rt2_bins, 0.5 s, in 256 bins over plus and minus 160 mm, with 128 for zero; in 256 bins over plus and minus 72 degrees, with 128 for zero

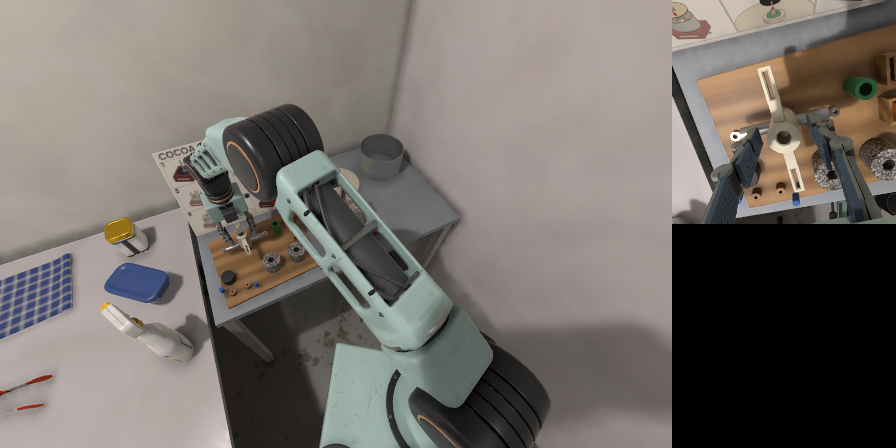R 391 509 88, 0 0 -100, 63 -78 0, 59. Base. Camera -8 147 769, 58 10 -81, 17 -99 0

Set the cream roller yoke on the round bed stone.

0 129 128 128 128 128 128 235 128 128 128
